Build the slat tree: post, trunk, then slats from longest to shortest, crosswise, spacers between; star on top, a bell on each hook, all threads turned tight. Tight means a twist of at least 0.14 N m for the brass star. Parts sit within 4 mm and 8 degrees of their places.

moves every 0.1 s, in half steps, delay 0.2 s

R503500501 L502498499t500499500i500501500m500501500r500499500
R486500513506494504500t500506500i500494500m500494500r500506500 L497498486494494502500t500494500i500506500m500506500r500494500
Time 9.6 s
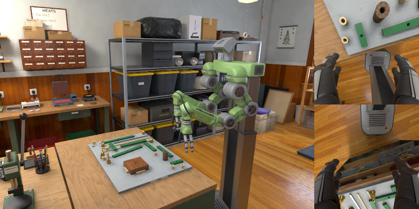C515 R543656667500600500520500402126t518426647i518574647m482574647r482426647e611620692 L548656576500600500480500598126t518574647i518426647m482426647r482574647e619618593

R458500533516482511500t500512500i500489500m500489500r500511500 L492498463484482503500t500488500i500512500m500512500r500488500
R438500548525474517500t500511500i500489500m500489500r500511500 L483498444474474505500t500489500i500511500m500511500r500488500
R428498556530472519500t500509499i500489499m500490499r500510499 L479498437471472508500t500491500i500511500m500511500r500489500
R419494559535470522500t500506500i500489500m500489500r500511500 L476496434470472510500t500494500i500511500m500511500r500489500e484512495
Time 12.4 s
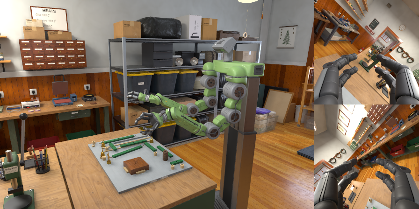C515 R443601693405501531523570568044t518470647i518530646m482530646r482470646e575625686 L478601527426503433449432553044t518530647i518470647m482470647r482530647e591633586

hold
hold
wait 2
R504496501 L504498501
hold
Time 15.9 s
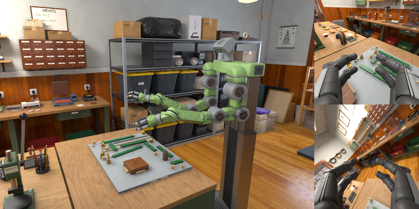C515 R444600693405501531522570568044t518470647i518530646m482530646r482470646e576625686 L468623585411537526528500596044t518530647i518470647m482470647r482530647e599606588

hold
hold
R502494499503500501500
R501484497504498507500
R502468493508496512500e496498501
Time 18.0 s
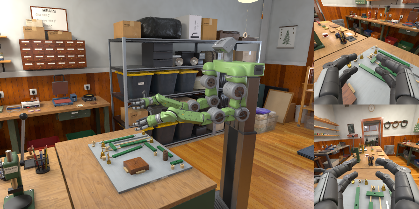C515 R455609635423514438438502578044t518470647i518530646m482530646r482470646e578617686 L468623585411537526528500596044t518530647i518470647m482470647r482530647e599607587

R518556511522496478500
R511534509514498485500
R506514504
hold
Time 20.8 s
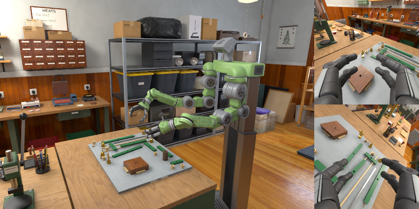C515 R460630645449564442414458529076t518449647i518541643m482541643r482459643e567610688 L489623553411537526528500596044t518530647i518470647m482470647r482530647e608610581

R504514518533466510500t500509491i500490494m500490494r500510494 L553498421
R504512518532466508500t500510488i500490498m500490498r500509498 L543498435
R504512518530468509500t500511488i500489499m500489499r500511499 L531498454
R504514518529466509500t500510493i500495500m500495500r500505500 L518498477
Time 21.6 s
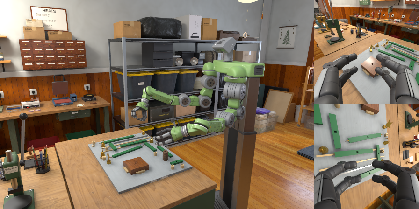C515 R461638653466583455427447457027t518475631i518518631m482518631r482481631e558605687 L503623530411537526528500596044t518530647i518470647m482470647r482530647e609609572

R505516521527456506500t500505500
R505516521528454503500t500502500
R503516522528452503500t500503498i500493497m500493497r500507497
R503514520528450503500t500500499i500499500m500499500r500501500
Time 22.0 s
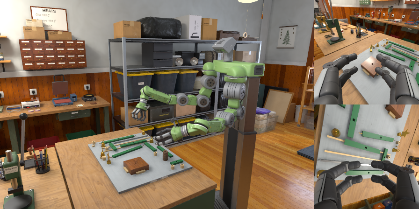C515 R462642658476590463449456426020t518481631i518517631m482517630r482483630e553603687 L503623530411537526528500596044t518530647i518470647m482470647r482530647e609609572

R505518521527448504500t500501501i500501501m500501501r500499501
R505518521526444502500t500501501
R506518523525442500500
R506518523525440498500i500501500m500501500
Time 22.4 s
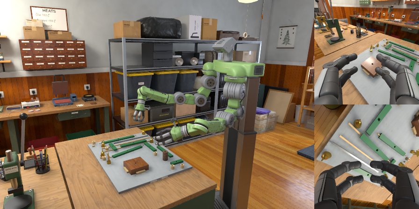C515 R463645662485595473478470407018t518482630i518516630m482516630r482484630e548601686 L503623530411537526528500596044t518530647i518470647m482470647r482530647e609609572

R506520523525440498500
R505518521524442496500
R505518521524444496500 Le490544491
R505514520520454497500 Le490544491
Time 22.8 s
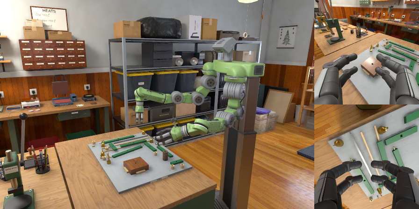C515 R464651667498599489526490404018t518483631i518517631m482517631r482483631e542598684 L503623530411537526528500596044t518530647i518470647m482470647r482530647e609609572

R504510513515468499500
R504504507507482502500
hold
hold
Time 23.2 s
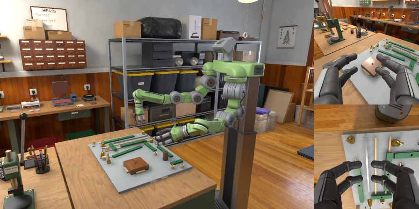C515 R464653671500600499550499414018t518483631i518517631m482517631r482483631e541599682 L503623530411537526528500596044t518530647i518470647m482470647r482530647e609609572

hold
hold
R503504501 L501504502
R503518501e497516499 L503518501e497518497
R503534501e497534499 L503534501e497534499
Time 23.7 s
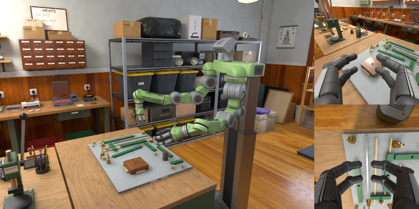C515 R465653671500600499551499414018t518483631i518517631m482517631r482483631e541599682 L503623530411537526528500596044t518530647i518470647m482470647r482530647e609609572

R503548501e497544499 L503546501e497544499
R501548502e497544499 L501548502e497544499
R503544501e497544499 L501546502e497544499
R503538501e497542499 L503538501e497544499
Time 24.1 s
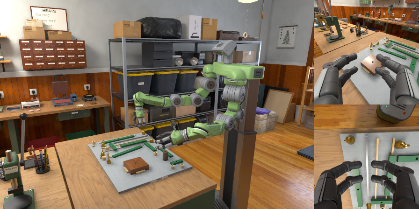C515 R464662671500600499550499414018t518483631i518517631m482517631r482483631e541608682 L503632530411537526528500596044t518530647i518470647m482470647r482530647e609617572

R504540501e497542499 L503538503e497544499
R503540501e497540499 L503538503e497542499
R503532501e496536499 L503530501e497538497
R503516501e496522499 L502516499e497524497
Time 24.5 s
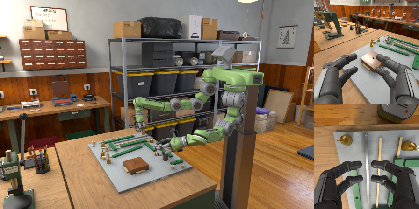C515 R465671671500600499550499414018t518483631i518517631m482517631r482483631e541617682 L503641531411537526528500596044t518530647i518470647m482470647r482530647e609627573

R503502501 Le497510497
hold
hold
hold
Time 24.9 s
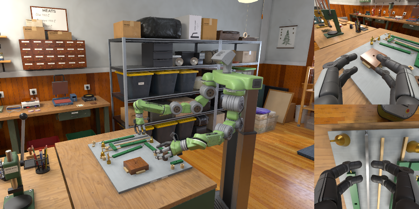C515 R464674671500600499550499414018t518483631i518517631m482517631r482483631e541620682 L502644530411537526528500596044t518530647i518470647m482470647r482530647e609630572

R503516501502500499500
R501532502
R503538501
R503534501
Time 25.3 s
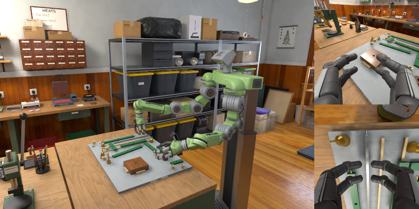C515 R465677671500600500550500414018t518483631i518517631m482517631r482483631e541622682 L503644530411537526528500596044t518530647i518470647m482470647r482530647e609630572

R503530501
R503524501
R503514501
hold
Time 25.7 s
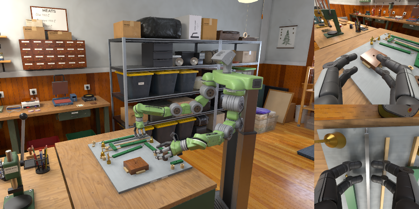C515 R464684671500600500551500414018t518483631i518517631m482517631r482483631e541625682 L503644530411537526528500596044t518530647i518470647m482470647r482530647e609630572

hold
hold
R504508505502498499500t500501500m500499500r500501499 L501498502
R502508506t500505498i500493497m500493497r500507496
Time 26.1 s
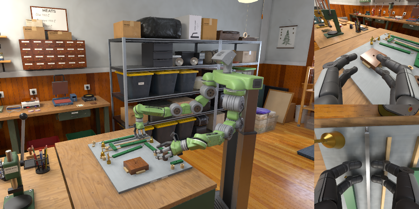C515 R464684671500600499551499414018t518483631i518517630m482517630r482483631e541624682 L503644530411537526528500596044t518530647i518470647m482470647r482530647e609630572

R503512508t500510494i500485492m500485492r500515491
R504512505503500501500t500514491i500479487m500479487r500521487
R503506503t500510495i500485491m500485491r500515491
Rt500496504i500505505m500504504r500495505
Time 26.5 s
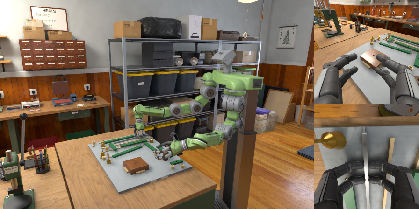C515 R464685672500600500551500414004t518489627i518510627m482510627r482490626e541625682 L503644530411537526528500596044t518530647i518470647m482470647r482530647e609630572

Rt500495505i500506505m500505505r500494505
Rt500494505i500507505m500506505r500493505
Rt500500502i500501502m500501502r500500502
R503510501499500498500t500506498i500490496m500491496r500510496
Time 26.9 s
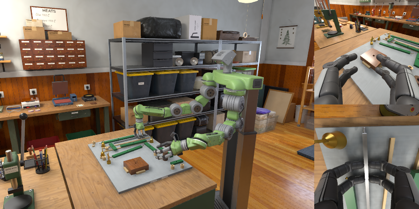C515 R464685672499600501551501414009t518487630i518512630m482512630r482487630e541625682 L503644530411537526528500596044t518530647i518470647m482470647r482530647e609630572

Rt500512493i500483490m500484490r500518489
Rt500512492i500482488m500482488r500518488
Rt500511494i500484490m500483490r500516490
hold
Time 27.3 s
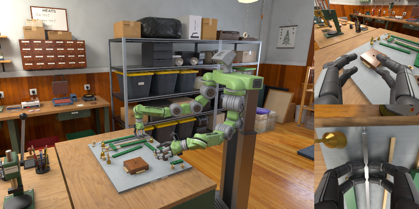C515 R464685672500600501551501414004t518490629i518510629m482510628r482490629e540625682 L503644530411537526528500596044t518530647i518470647m482470647r482530647e609630572

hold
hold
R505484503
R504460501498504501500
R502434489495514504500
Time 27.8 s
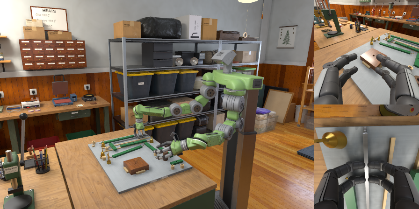C515 R464685672500600501552500414003t518490629i518510629m482510629r482490629e540625682 L503644530411537526528500596044t518530647i518470647m482470647r482530647e609630572

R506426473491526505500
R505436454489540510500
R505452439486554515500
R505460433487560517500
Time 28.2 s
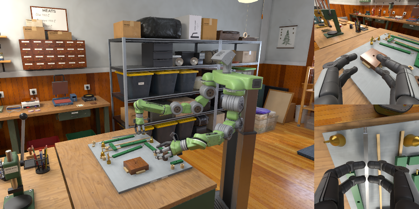C515 R464671666495600496535498406003t518491629i518510629m482509630r482490630e543620681 L503644531411537526528500596044t518530647i518470647m482470647r482530647e609630572

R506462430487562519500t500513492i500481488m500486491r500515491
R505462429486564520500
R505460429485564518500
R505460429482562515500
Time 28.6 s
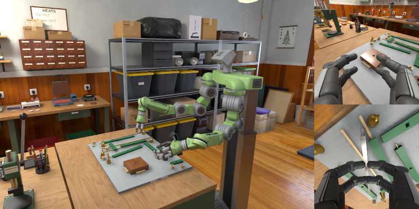C515 R464664653481598493496492400003t518490631i518509629m482505627r482495627e548621677 L503644530411537526528500596044t518530647i518470647m482470647r482530647e609630572

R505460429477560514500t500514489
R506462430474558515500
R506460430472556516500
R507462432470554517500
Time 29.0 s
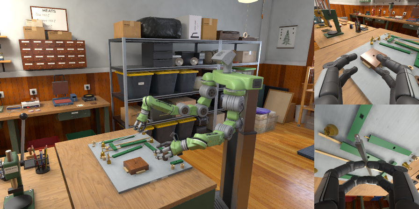C515 R464655635464593491450473418002t518490632i518508629m482506628r482495627e555621669 L503644530411537526528500596044t518530647i518470647m482470647r482530647e609630572

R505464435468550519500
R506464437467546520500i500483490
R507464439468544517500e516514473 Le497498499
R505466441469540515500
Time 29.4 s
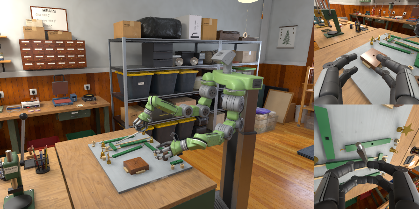C515 R465647620448585487430449450002t518490631i518508630m482506628r482495627e560622664 L503644530411537526528500596044t518530647i518470647m482470647r482530647e609630572

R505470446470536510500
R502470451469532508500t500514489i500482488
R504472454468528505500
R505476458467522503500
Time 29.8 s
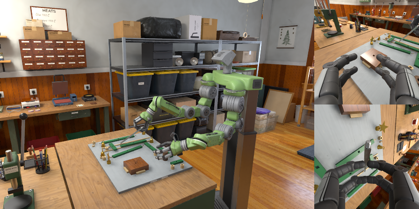C515 R465641609439578486425437480002t518491631i518509631m482506628r482495627e562623660 L503644530411537526528500596044t518530647i518470647m482470647r482530647e609630572

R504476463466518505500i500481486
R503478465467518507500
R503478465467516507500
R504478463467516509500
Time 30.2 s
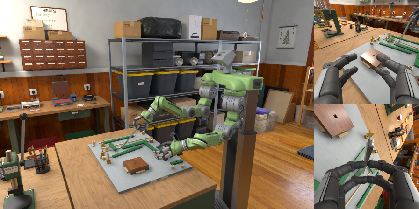C515 R465635598432570478427433512002t518491631i518509631m482506628r482495627e563622656 L503644530411537526528500596044t518530647i518470647m482470647r482530647e609630572

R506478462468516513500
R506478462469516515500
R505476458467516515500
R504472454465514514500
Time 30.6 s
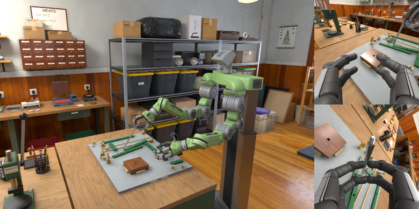C515 R465631591425560472434433533002t518491631i518509631m482506628r482495627e565624655 L503644530411537526528500596044t518530647i518470647m482470647r482530647e609630572

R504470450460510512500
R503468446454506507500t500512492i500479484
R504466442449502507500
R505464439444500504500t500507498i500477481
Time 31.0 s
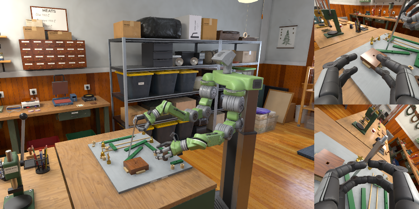C515 R465626580418545465443441557000t518494627i518510633m482506628r482495627e567627652 L503644530411537526528500596044t518530647i518470647m482470647r482530647e609630572

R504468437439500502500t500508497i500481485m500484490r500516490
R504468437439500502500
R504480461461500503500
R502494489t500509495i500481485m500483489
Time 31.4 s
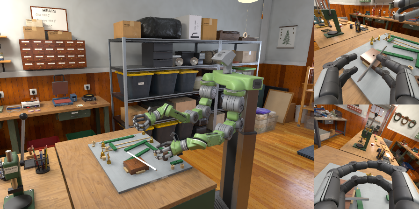C515 R465618565416525451445468577000t518496627i518507631m482506628r482495628e567629649 L503644530411537526528500596044t518530647i518470647m482470647r482530647e609630572

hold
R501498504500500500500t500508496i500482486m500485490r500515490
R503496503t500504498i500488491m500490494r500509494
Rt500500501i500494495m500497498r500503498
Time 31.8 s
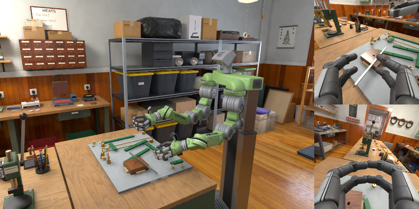C515 R465616562416519449446477581000t518496627i518507631m482505629r482495628e567630647 L503644530411537526528500596044t518530647i518470647m482470647r482530647e609630572

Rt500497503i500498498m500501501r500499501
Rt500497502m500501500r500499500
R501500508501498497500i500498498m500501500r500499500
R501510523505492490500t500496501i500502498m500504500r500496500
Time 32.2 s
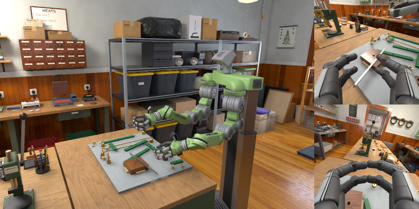C515 R465616562416519449446477581000t518495628i518507631m482507629r482494629e567630647 L503644530411537526528500596044t518530647i518470647m482470647r482530647e609630572

R503524541509486482500t500491502i500508500m500509501r500491501
R505538559516476471500t500489501i500511500m500511501r500488501
R507548571524468464500r500491501
R507552578530464463500
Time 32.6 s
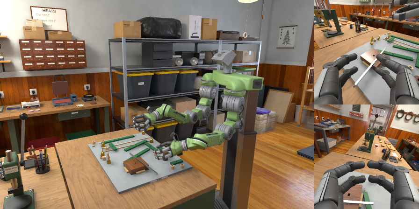C515 R466620567422529444438478575008t518487630i518511630m482513630r482488630e567630651 L503644530411537526528500596044t518530647i518470647m482470647r482530647e609630572

R507554578532462464500t500499500
R507556578535460467500
R507556578538460470500
R506556580544460473500m500499500r500501500
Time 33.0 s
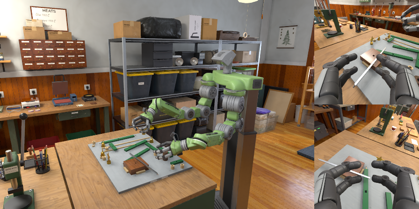C515 R468633583449559437416484552021t518481630i518518630m482519630r482481630e561626660 L503644530411537526528500596044t518530647i518470647m482470647r482530647e609630572

R508554580544460474500
R508554580545460478500
R507556578549458483500
R511556576551458487500e458468487 Le497498499
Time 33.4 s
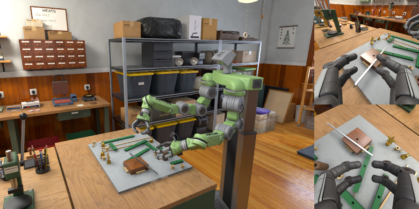C515 R470646599479583448403489521021t518482630i518518630m482518630r482482630e552616664 L503644530411537526528500596044t518530647i518470647m482470647r482530647e609630572

R510556575550460492500e465488484 Le497496499
R510556573547460497500
R512550566544462500500
R511538551534470501500
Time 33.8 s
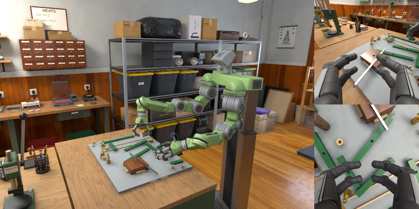C515 R472660617499598481401496484021t518482630i518518630m482518630r482482630e543609661 L503644530411537526528500596044t518530647i518470647m482470647r482530647e609629573

R507526533524480502500
R504512518
R504504507504498501500
hold
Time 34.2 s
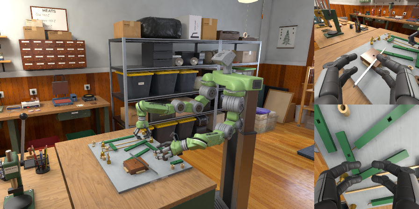C515 R474666625500600499405500468021t518482630i518518630m482518630r482482630e543611660 L503644530411537526528500596044t518530647i518470647m482470647r482530647e609629573

hold
B501501502
B504504511
R501498502 B511511527
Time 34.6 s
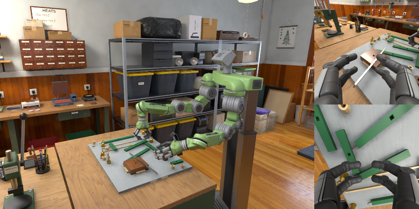C515 R474666625500600500405500468021t518482630i518518630m482518630r482482630e543611659 L503644530411537526528500596044t518530647i518470647m482470647r482530647e609629572

B518518544
B523523556
B525526564
B526527565
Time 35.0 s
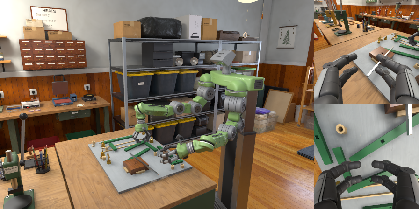C515 R473666605500600499409500459021t518482630i518518630m482518630r482482630e539611647 L510644513409537517518501598044t518530647i518470647m482470647r482530647e611629565

B524525560
B519521550
B513514535
B506506517
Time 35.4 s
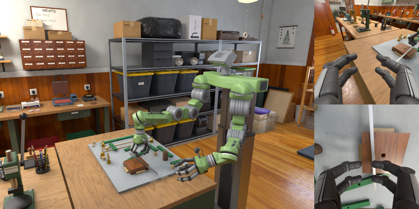C515 R475667560500600500418500443021t518482630i518518630m482518630r482482630e533611616 L529645476407537500500500600044t518530647i518470647m482470647r482530647e619629549

hold
hold
hold
hold
